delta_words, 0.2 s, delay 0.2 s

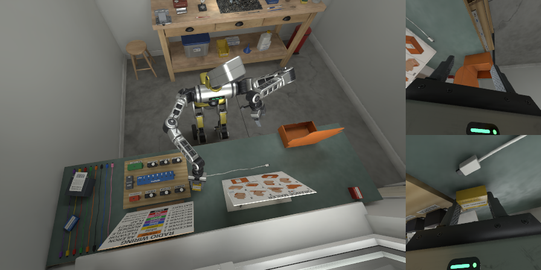R -43 1058 91, -6 85 -52, 99 0 -12, 55. L 377 880 492, 48 85 -21, 42 -1 91, 80. Base. Camera 1941, 0 92 40, 100 0 0

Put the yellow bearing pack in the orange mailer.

R right 2 up 37 away 23 tipaway 0 close 3 L right 0 B500500500
